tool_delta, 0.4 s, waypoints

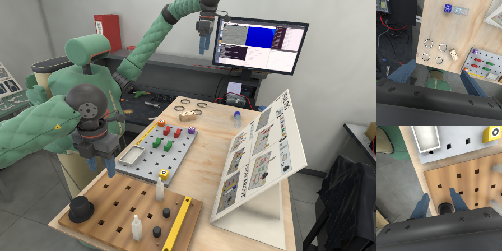R -217 419 425, 0 100 1, 95 0 -32, 51. L 86 180 985, 0 100 0, -27 0 -96, 110. Base. Camera 1581, 3 52 85, 100 -6 0

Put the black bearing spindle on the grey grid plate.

R409502495500499500500 L500500500 B500500500
